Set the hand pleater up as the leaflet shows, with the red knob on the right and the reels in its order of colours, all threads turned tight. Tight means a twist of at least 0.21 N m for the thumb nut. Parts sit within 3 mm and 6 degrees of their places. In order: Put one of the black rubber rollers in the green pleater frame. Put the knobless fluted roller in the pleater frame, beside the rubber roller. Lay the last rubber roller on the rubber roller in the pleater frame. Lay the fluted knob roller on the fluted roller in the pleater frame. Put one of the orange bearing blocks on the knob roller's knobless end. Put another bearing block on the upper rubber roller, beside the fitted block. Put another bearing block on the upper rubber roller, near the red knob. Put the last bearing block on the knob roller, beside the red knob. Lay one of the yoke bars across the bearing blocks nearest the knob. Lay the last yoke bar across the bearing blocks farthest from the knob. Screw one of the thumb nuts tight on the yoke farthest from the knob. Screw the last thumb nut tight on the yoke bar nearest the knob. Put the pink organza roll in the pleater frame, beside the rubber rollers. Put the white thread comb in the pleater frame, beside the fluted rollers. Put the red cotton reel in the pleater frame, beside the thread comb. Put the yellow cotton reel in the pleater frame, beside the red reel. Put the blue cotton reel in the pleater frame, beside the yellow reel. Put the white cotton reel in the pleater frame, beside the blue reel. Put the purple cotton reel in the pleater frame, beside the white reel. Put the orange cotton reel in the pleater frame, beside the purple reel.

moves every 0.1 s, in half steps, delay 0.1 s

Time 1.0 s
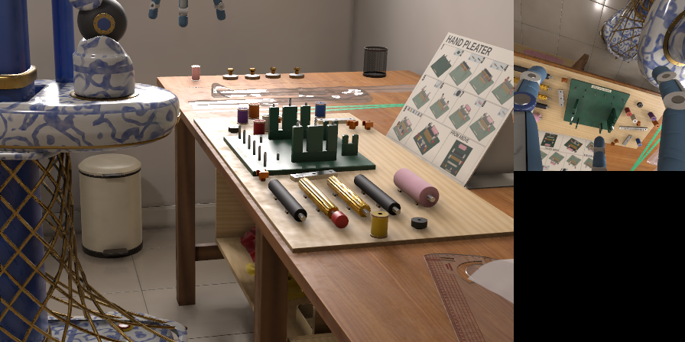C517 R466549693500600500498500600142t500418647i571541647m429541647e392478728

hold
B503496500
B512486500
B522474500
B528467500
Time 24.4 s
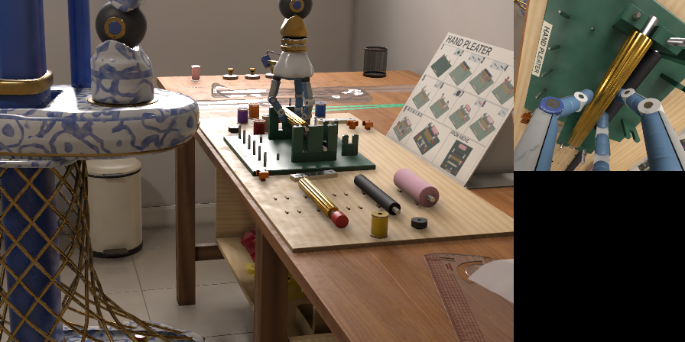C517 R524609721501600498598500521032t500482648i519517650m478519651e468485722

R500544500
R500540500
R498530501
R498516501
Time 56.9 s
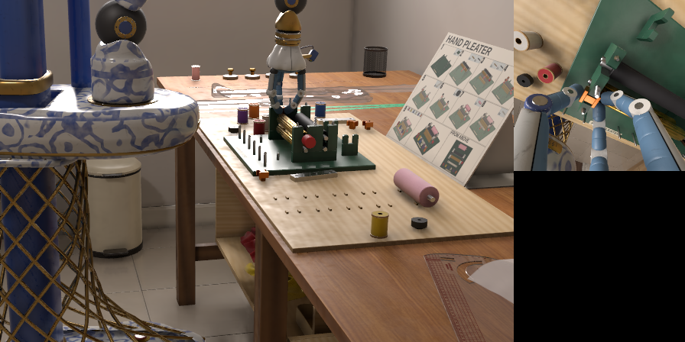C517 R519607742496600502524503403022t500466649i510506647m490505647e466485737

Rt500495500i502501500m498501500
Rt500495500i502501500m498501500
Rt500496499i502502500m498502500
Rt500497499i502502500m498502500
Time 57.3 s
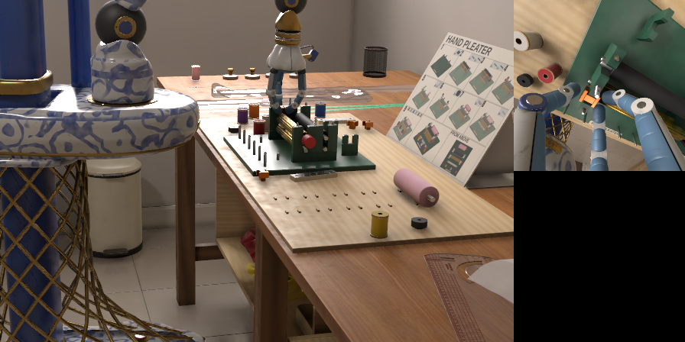C517 R519607742496600502524503403027t500462648i512506647m488506647e466485737

Rt500497499i502502500m498502500
Rt500498499i502501500m498501500
hold
hold
R500484500
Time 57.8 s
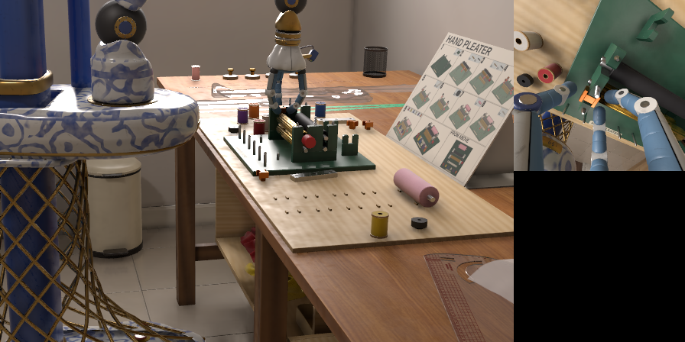C517 R519607742496600502524503403034t500458647i515509647m485508647e466485737

R503468501m500500499
R517452513
R539448527499498498500
R564462544497496499500
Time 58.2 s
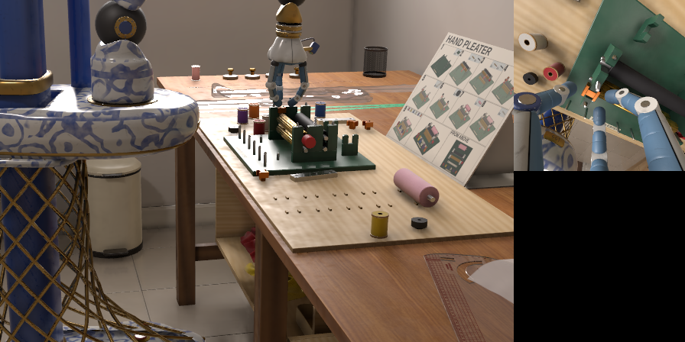C517 R521600744497600502524503403034t500458647i515509647m486508646e463483737

R579482558499496498500
R588500565499496498500
R590510564
R589518563501496497500
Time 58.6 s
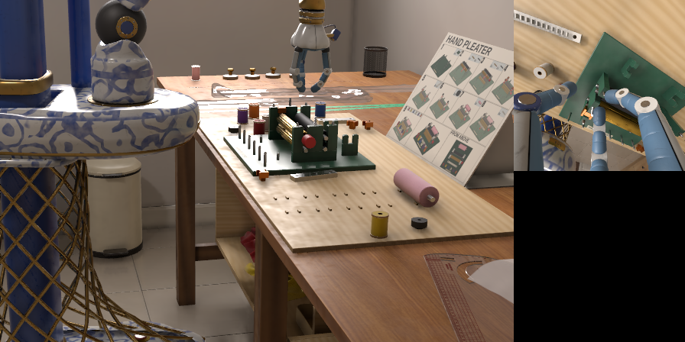C517 R535596754497600501527501404034t500458647i515509647m486508646e470488741

R589524563
R589530563501498496500
R586534561501496496500
R584540560
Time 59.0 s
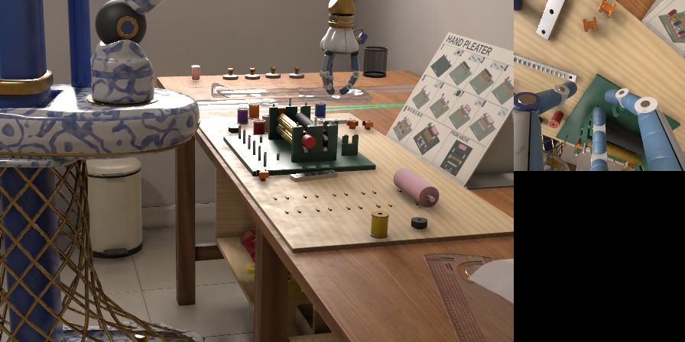C517 R553601767498600500529501404034t500458647i515509647m486508646e484501749

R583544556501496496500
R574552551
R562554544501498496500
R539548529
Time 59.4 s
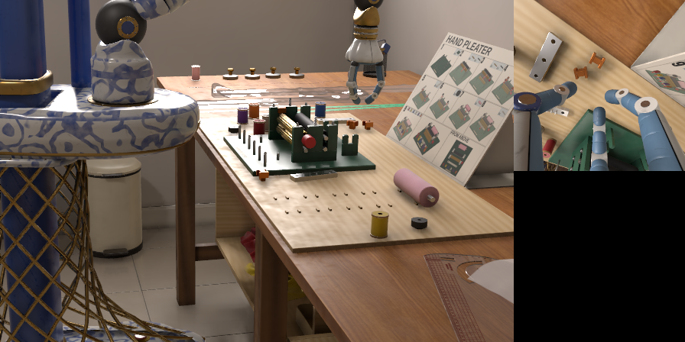C517 R570610779499600500531500405034t500458647i515509647m486508646e497522755

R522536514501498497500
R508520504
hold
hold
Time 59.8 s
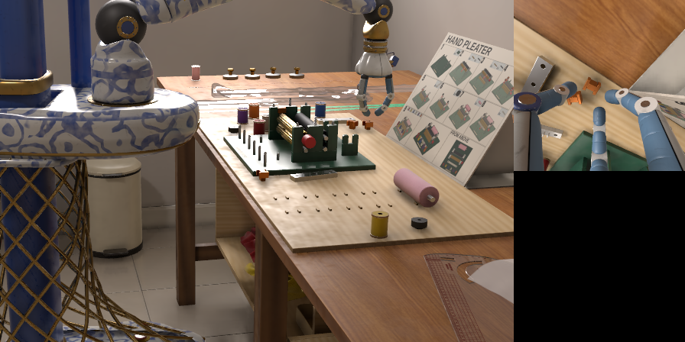C517 R576618782500600500532500405034t500458647i515509647m485508646e501533757

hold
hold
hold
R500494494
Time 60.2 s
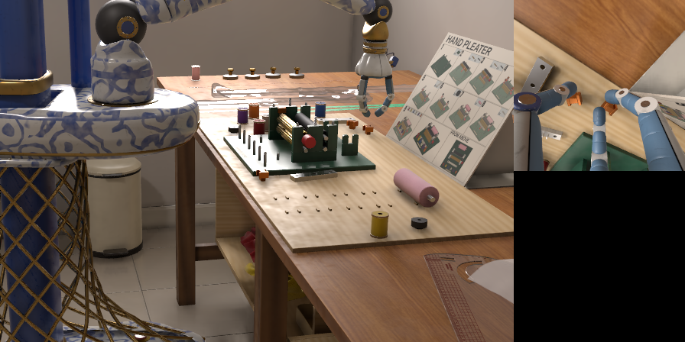C517 R576617783500600500532500405034t500458647i515509647m485508646e501533757

R499488485500502500500
R497490472500504500500
R493498462500506500500
R495506466
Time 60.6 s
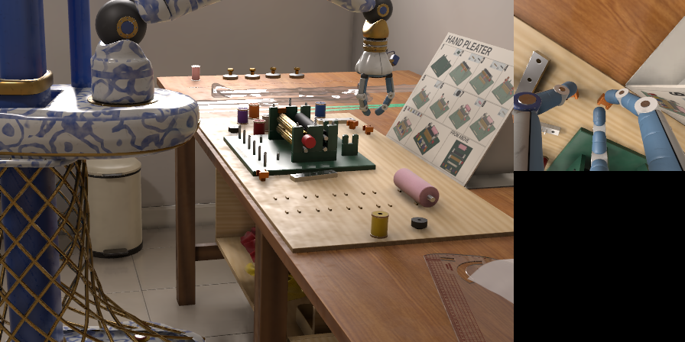C517 R575616777500600500530500405034t500458647i515509647m486508646e500529754

R497510478500502500500
R499508490
hold
hold
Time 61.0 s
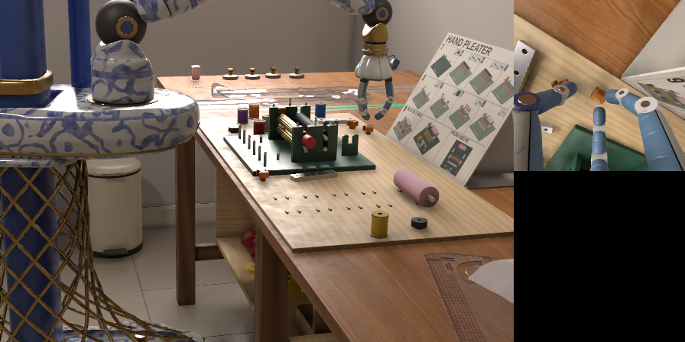C517 R575618774500600501529500404034t500458647i515509647m485508646e500528753

hold
R500498500500488500500
R500494500500472500500
R498492501500450500500
R498492501500432500500
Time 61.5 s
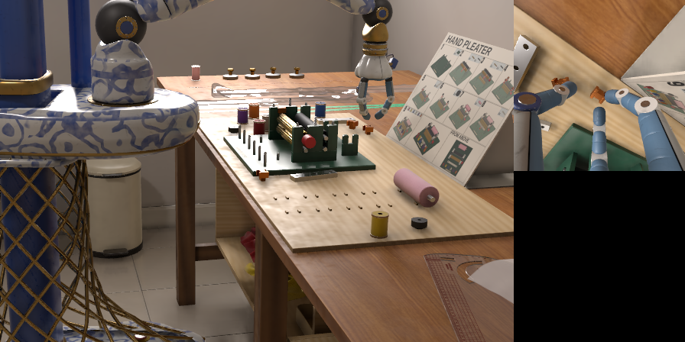C517 R575617775500600501538500407034t500458647i515509647m485508646e501527753

R498494501500418500500
R498494501500412500500
R496496501500408500500
R497496503500408500500
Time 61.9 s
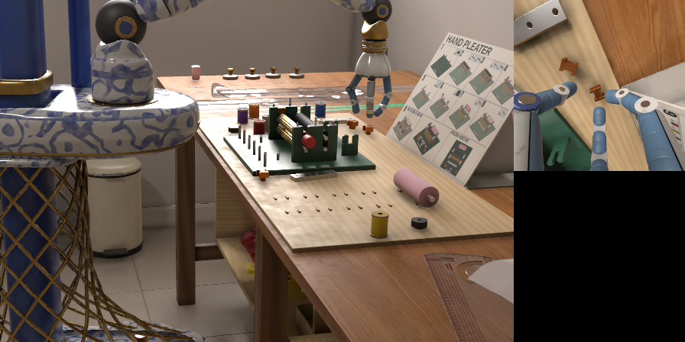C517 R574616775500600500581500441034t500458647i515509647m485508646e501526750

R497498503500408500500
R498500501500408500500
R496500501500406500500
R497502503500406500500
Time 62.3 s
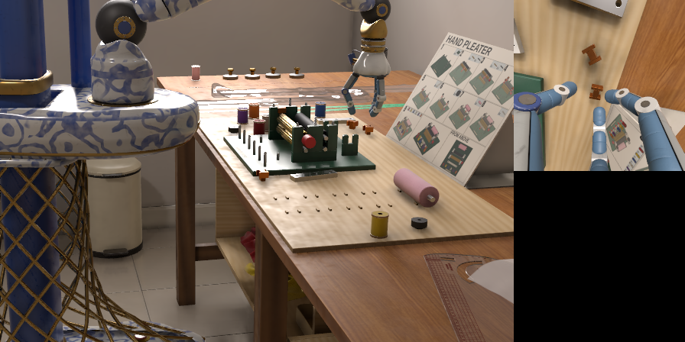C517 R574616775500600500600500503034t500458647i515509647m485508646e502526747

R497502503500408500500
R497502503500408500500
R496502501500408500500
R496502501500406500500
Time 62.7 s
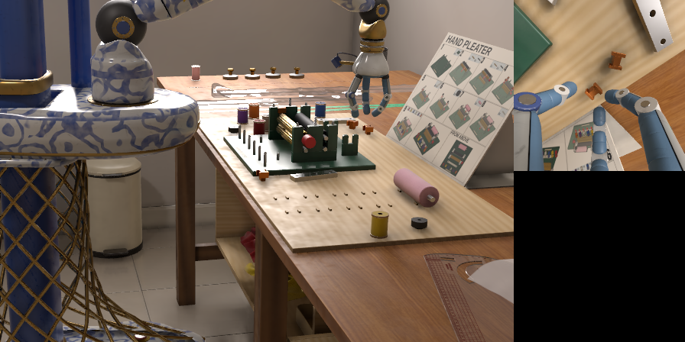C517 R573616776501600500576499565034t500458647i515509647m485508646e502526745

R498504501500408500500
R497504503500408500500
R499504503500414500500
R498502501500424500500
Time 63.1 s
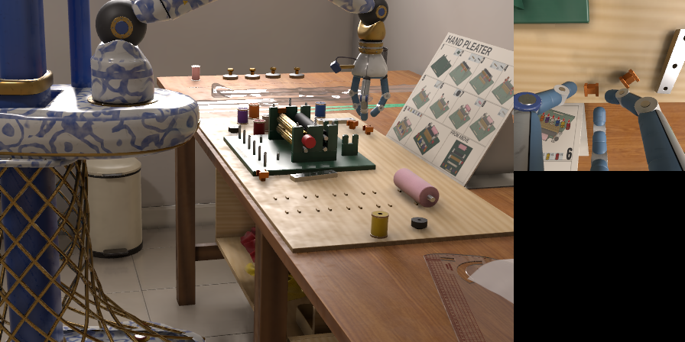C517 R572617776500600500512500599034t500458647i515509647m486508646e504527741

R498502501500444500500
R498502501500462500500
R500502500500482500500
hold
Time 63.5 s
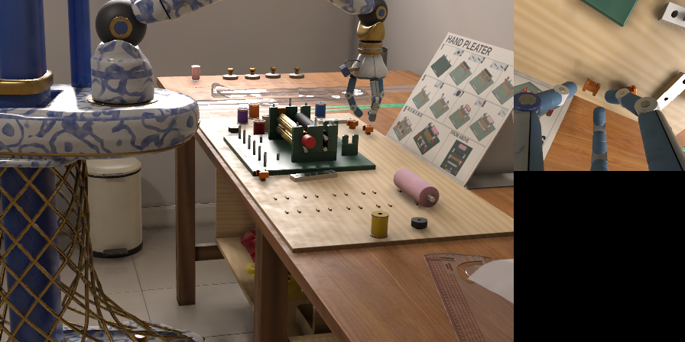C517 R572617776500600500477500597034t500458647i515509647m485508646e504527740

hold
R498500501500500500500
R498502501
R500514500
R500528500500502500500
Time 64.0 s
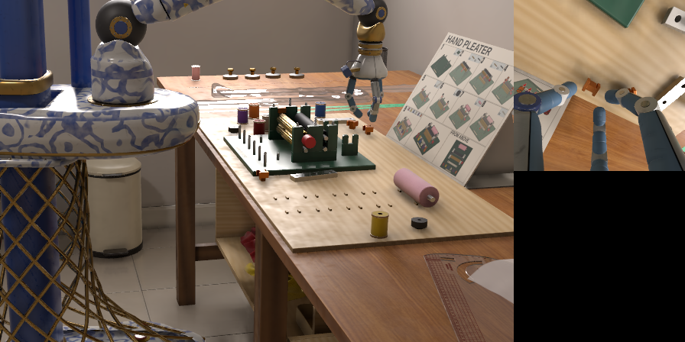C517 R572618777500600500474500597034t500458647i515509647m485508646e504527740

R500534500
R500532500
R500520500
hold
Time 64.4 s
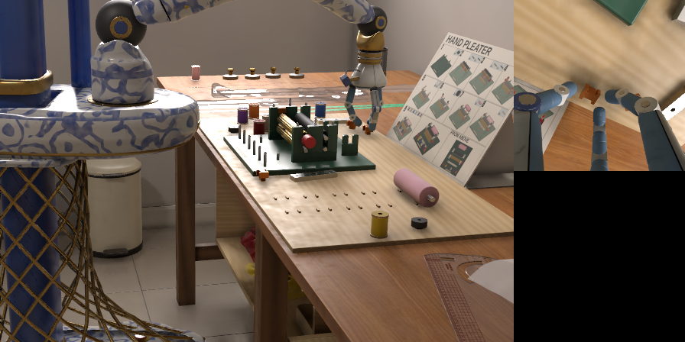C517 R572624777500600500475500597034t500458647i515509647m485508646e505531740

hold
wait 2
Rt500505500i498499500m502499500
Rt500502501
Rt500502501
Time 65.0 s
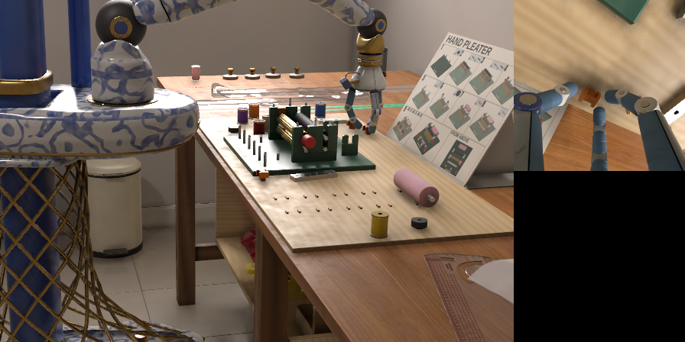C517 R572625777500600500475500597031t500461647i514508647m487508646e506531740

Rt500502501i498499500m502499500
Rt500503501i498499500m502499500
Rt500503501i498499500m502499500
Rt500503501i498499500m502499500
Rt500504500i498499500m502499500
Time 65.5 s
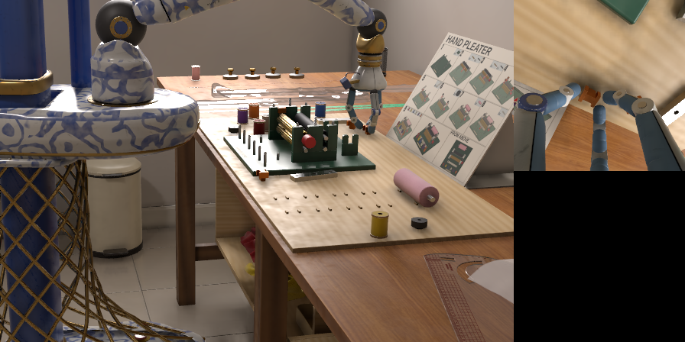C517 R572625777500600500475500597026t500463648i512507647m489507646e506531740

Rt500505500i497498500m502499500
Rt500505500m502499500
R500500500t500505500
Rt500505500i499499499
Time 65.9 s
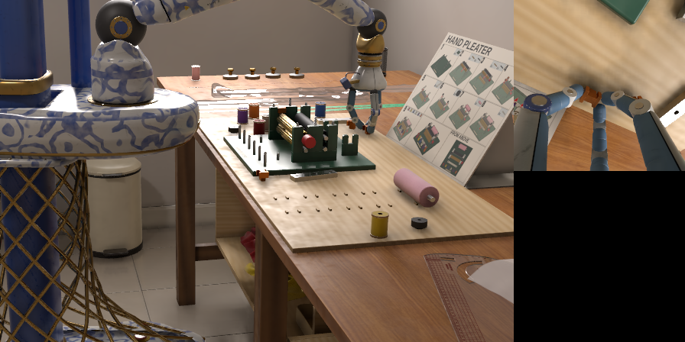C517 R572625777500600500475500597020t500468649i509506647m490506646e506531740

R500498500500502500500t500506499i498498498m502498500
R499486498500508500500
R497472497500518500500m501496500
R489460491497542499500i498496499
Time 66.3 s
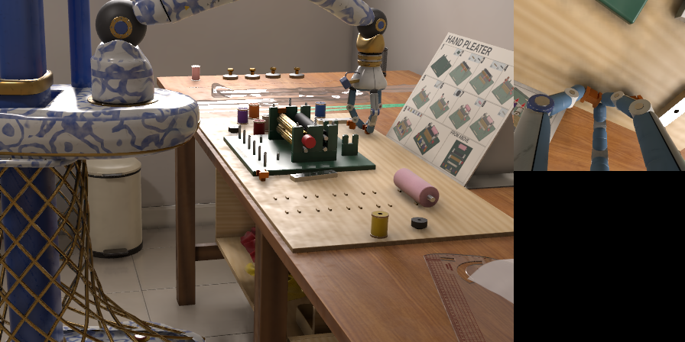C517 R572624776500600500477500597018t500470649i509506647m491506647e505531740

R478456484496566499500i499495499m501495498
R466454476494584502500
R457458468494592502500
R454460465495596504500
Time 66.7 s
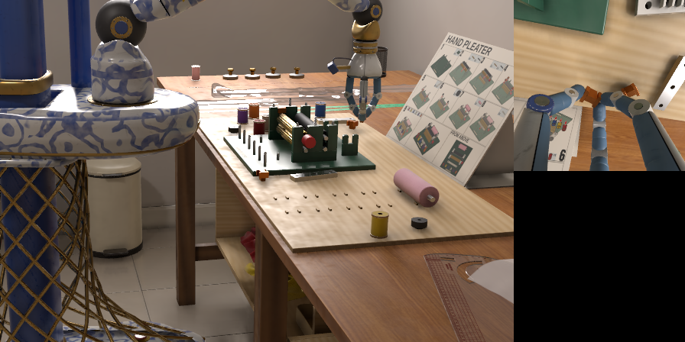C517 R568616773500600498519502598018t500469649i509505647m491505647e501521740

R450462464496594506500
R448464461494596506500
R448466459494596506500e466454488
R446470459496596508500
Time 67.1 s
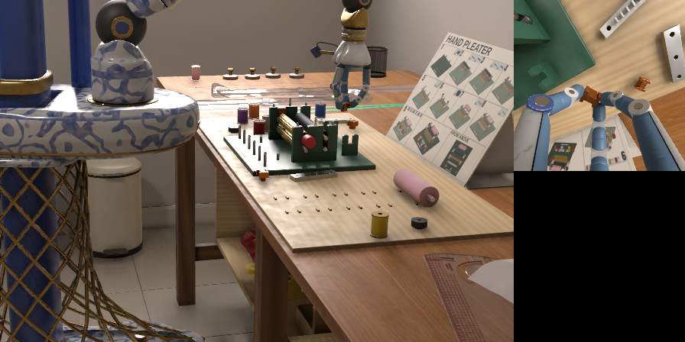C517 R558608766496600496577506564018t500469649i509505647m491505647e493509740

R447474457499594509500
R448476459501594508500
R448476459501594508500
R446480459501594508500
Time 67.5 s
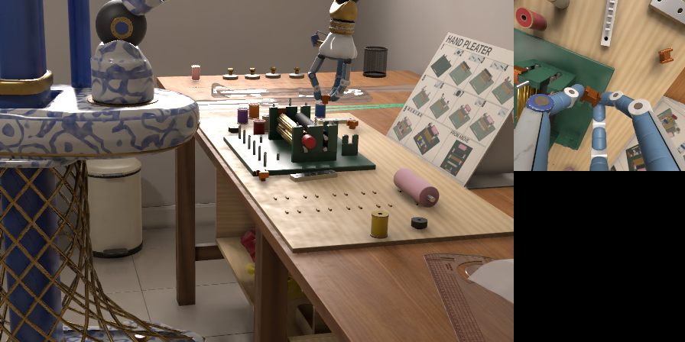C517 R547602757490599500599510500018t500469649i509505647m491505647e486499736

R448484459503594508500
R451488462504596507500
R454492465504594507500
R460502469504588505500
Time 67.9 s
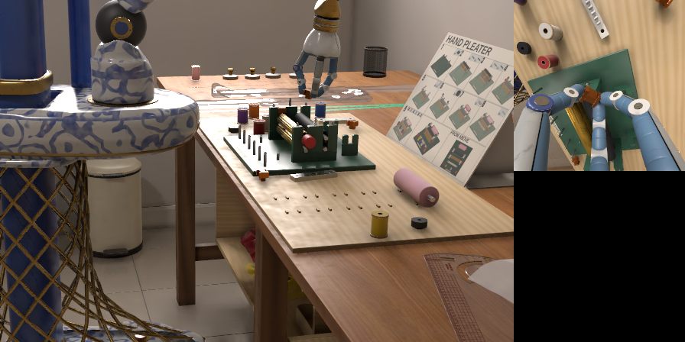C517 R536599749489599511577515438018t500469649i509505647m491505647e476491733

R468508475503578503500
R480512484503558503500
R491512492503538501500
R497506497501518502500
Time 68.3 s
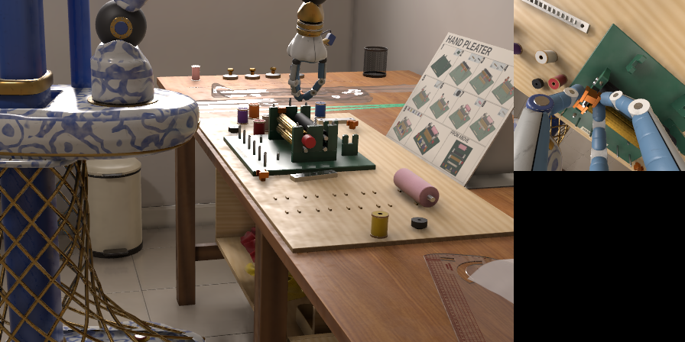C517 R530600745495598518532519407018t500469649i509505647m491505647e470487731

hold
R500500500500500500500
hold
hold
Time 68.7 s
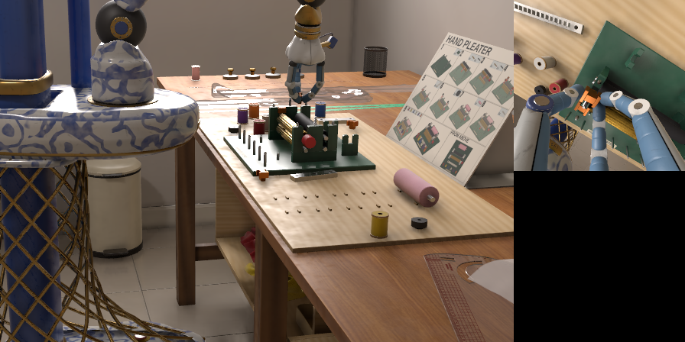C517 R529601744496598519524520405018t500469649i509505647m491505647e470487731

R500500500504502505500
R502502499505502509500
R503506497505502509500
R501510497504502507500
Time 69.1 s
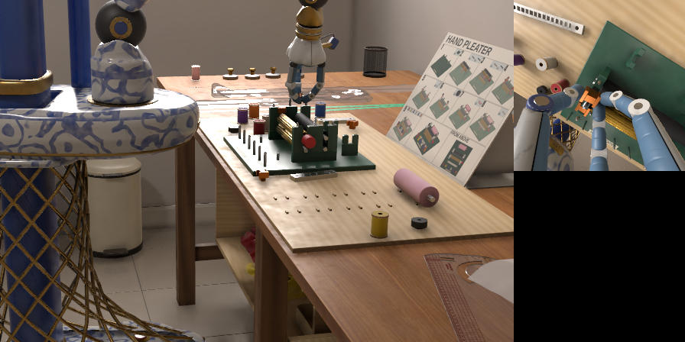C517 R529602744492597522523523405018t500469649i509505647m491505647e473488730

R500514500
R500518500
R498518501
R498516501
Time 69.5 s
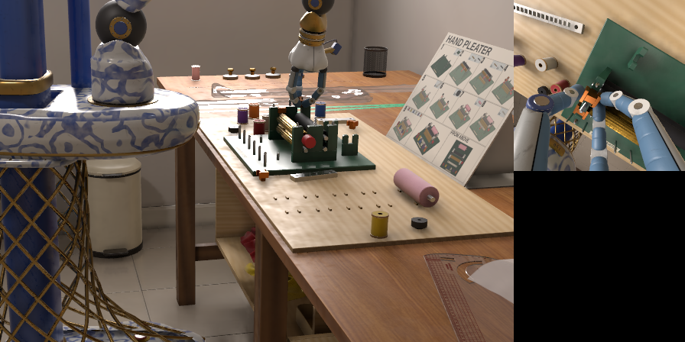C517 R530604744490597523521525405018t500469649i509505647m491505647e475490730

R500512500496500499500
R501508502491500499500
R499506504484500495500
R498504505479500494500
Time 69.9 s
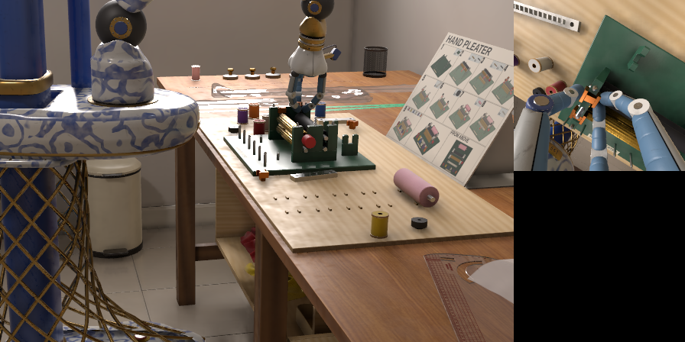C517 R530607744491598519521521405018t500469649i509504647m492504646e475490733

R499500504481500494500
R499500503485500494500
hold
R501500502
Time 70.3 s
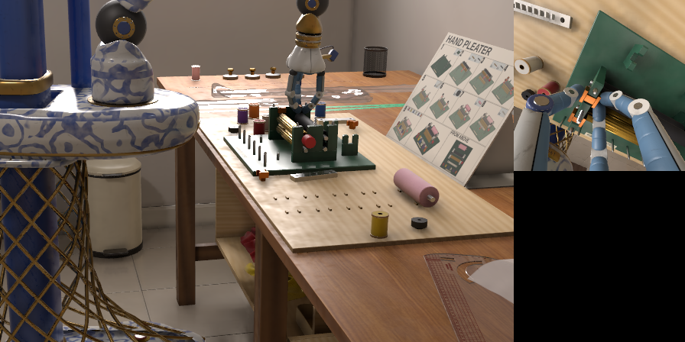C517 R529608745495600507522508403018t500469649i509504647m492504646e473489737

hold
hold
Rt500496500i502501500m498501500
Rt500497499
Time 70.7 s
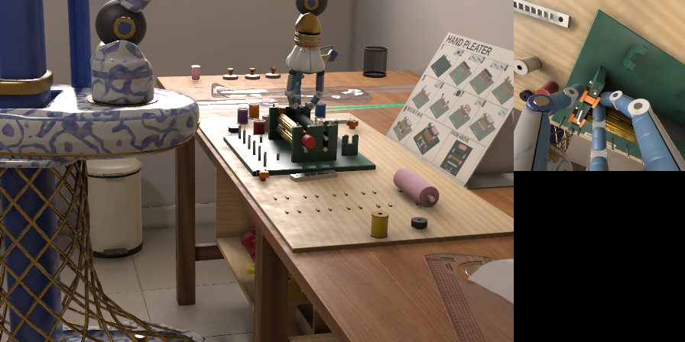C517 R529608745495600507522508403018t500468649i508504647m492504647e473490737

Rm498501500
Rt500496499i502501500m498501500
Rt500494500i502501500m498501500
Rt500493501i502501500m498501500
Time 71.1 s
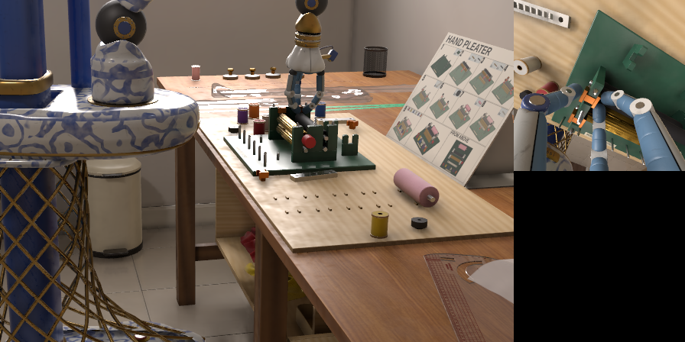C517 R530608745495600507522508403023t500465648i510505646m490506646e473490737

Rt500494500i502501500m498501500
Rt500497499i502502500m498501500
Rt500498499i502502500m497502500
Rt500500498i503502500
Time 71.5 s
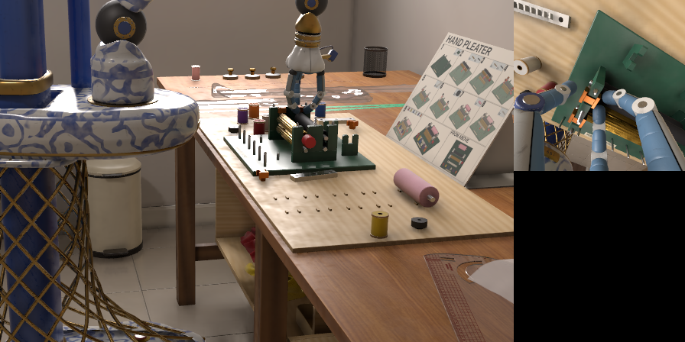C517 R529608745495600507522508403031t500457648i512507646m488507646e473490737

Rt500501499i502501500
hold
R500496500
R499486498
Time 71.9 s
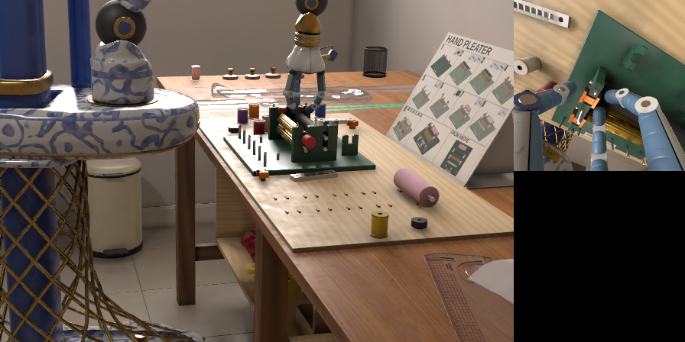C517 R529608745495600507522508403035t500458647i515508646m485508646e473490737

R501472502498498501500
R511462513498490501500
R527460531497478499500
R549474551497470497500
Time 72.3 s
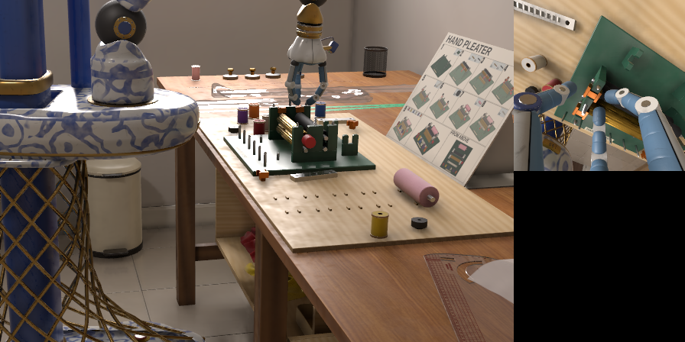C517 R531602746494600506527507404035t500458647i515508646m485508646e471488737

R565492567497464497500
R573508577499464496500
R572518575499466496500
R570524575499468496500
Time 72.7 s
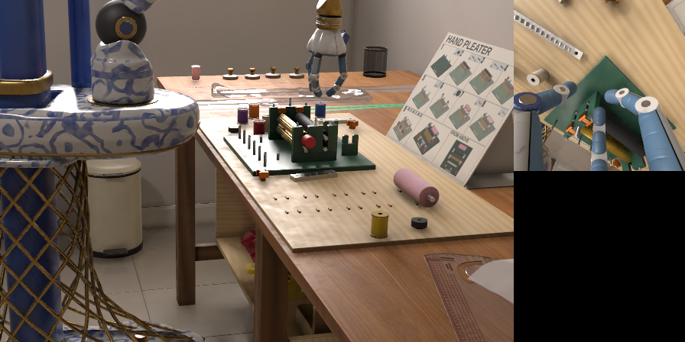C517 R544600760495600503550505413035t500458647i515508646m485508646e478494743

R569530573501468496500
R569536572500466494500
R568542570500466494500
R557546563500468494500
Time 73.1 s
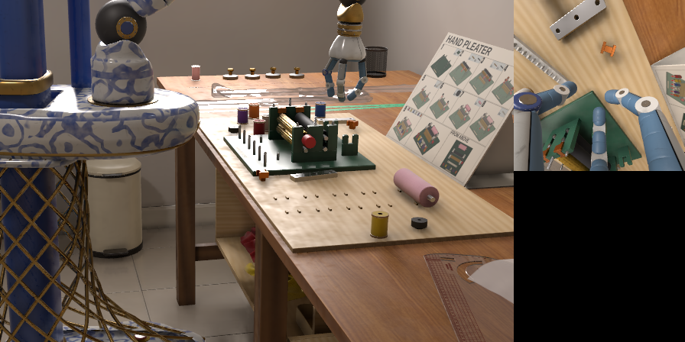C517 R560608777497600500571502429035t500458647i515508646m485508646e492512752

R549548551500472494500
R532542531502480495500
R516534516503486497500
R506518506501492497500
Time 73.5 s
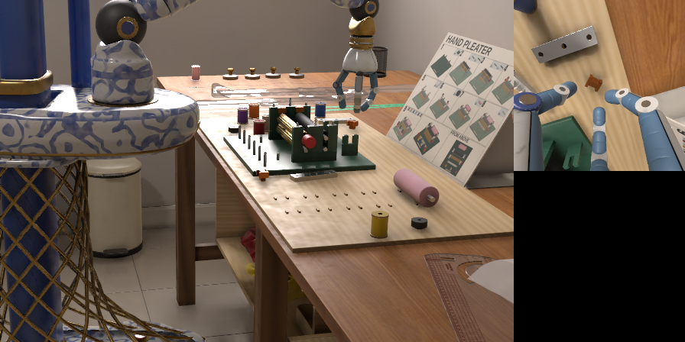C517 R567616784499600500580501441035t500458647i515508646m485508646e497523755

hold
hold
hold
hold
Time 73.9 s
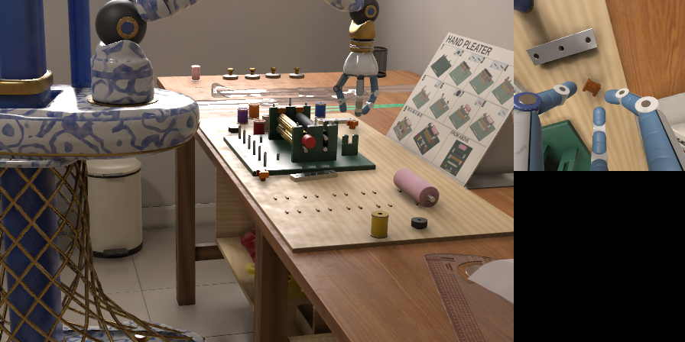C517 R568617785500600500582500443035t500458647i515508646m485508646e498524756

R499514498
R499530498
R499538498
R499534498
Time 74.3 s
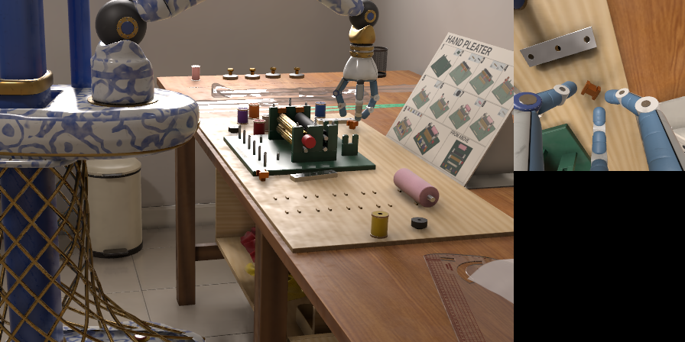C517 R568621785500600500582500442035t500458647i515508646m485508646e498525756

R499520498
hold
hold
hold
Rt500502501i498499500m502499500
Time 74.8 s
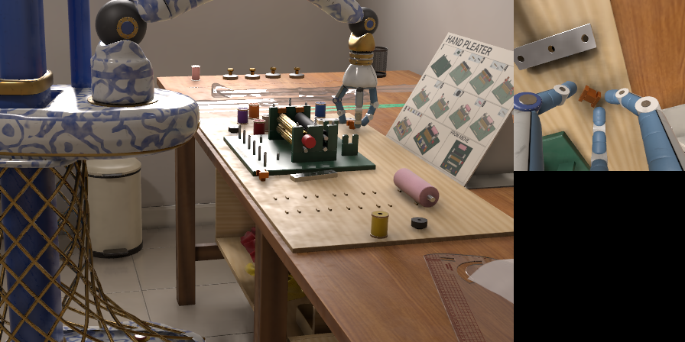C517 R568625784500600500582500442031t500460648i513508646m487508646e499528756

hold
Rt500503501i498499500m502499500
Rt500503501i498499500m502499500
Rt500504501i498499500m502499500
Rt500504500i498499500m502499500
Rt500505500i498499500m502499500
Rt500505500i498499500m502499500
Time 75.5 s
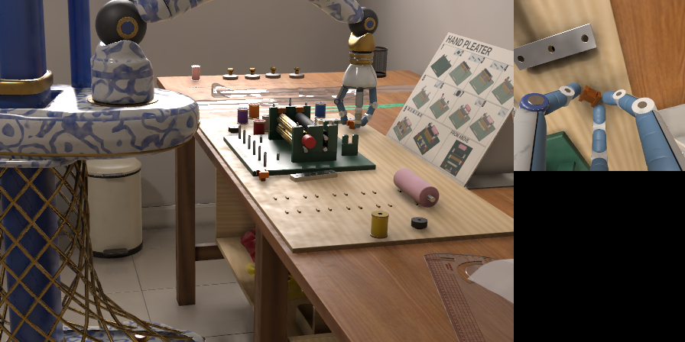C517 R568625784500600500582500442025t500464649i512507646m488507647e499528756

Rt500505500i498499500m502499500
Rt500505500i498499500m502499500
Rt500506499
Rt500506499i498498500m502498500
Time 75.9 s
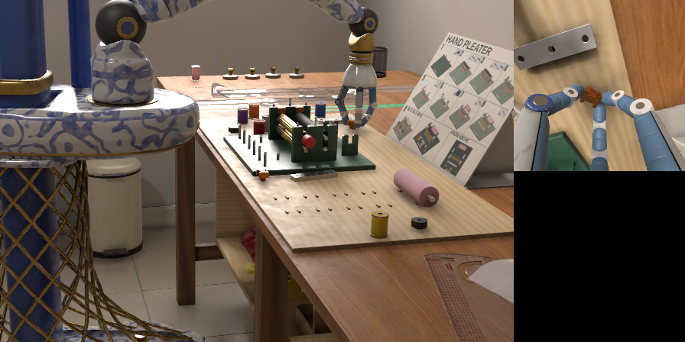C517 R568625784500600500582500442020t500469649i510506647m490506647e499528756

R500496500500498500500t500506499
R499484498500494500500i498497500m502497500
R497468492500484500500i498496499m502496499
R490452470501460502500i497495498m503494498
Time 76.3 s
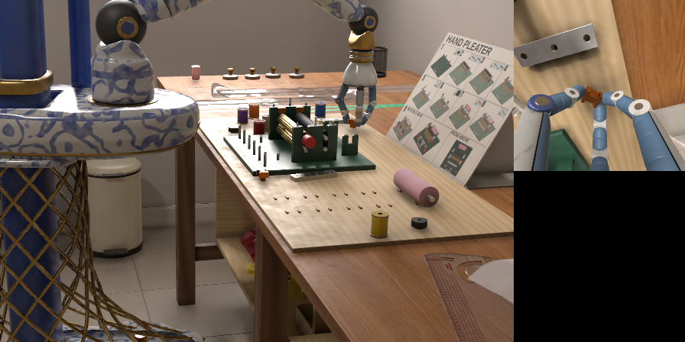C517 R568623784500600500584500445019t500470649i509506648m491506648e499527756

R481444443502436506500i498495498m502494498
R473446422503422508500
R469450409503420508500
R467456403501422508500
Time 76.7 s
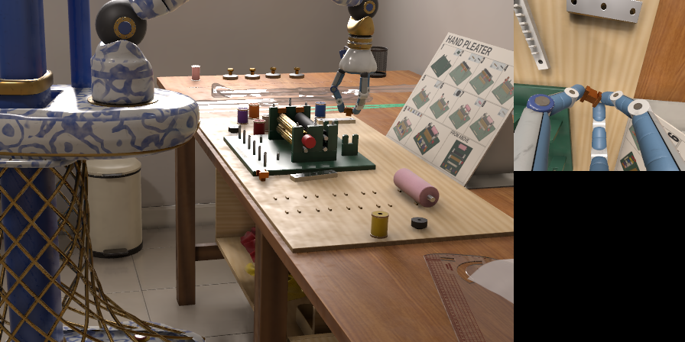C517 R563611769497600501600503495018t500469649i509505647m491505648e496513744

R464458400498422507500
R464464400496422508500
R463466398496424508500
R465470398496426508500
